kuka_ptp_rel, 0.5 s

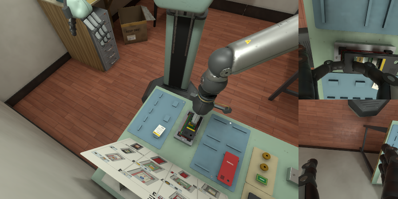R joints 144 56 -128 131 -79 27 67, 401 -290 286, 0 0 -100, 0 100 0, 126, tips 0 -75 145, 23 74 147, 0 74 147, -23 74 147. L joints 99 39 -121 110 -63 -3 -31, 478 205 49, 2 -1 -100, 99 -17 2, 12, tips 0 16 129, 23 -90 140, 0 -13 131, -23 -87 141. Torso joints 709. Base. Camera 825 151 660, -49 -23 -84, -36 93 -5

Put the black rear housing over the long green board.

L: PTP_REL {A1 -1.68, A2 -0.84, A3 -0.21, A4 0.14, A5 0.87, A6 -1.69, A7 0.87}
L: GRIP(0.0)
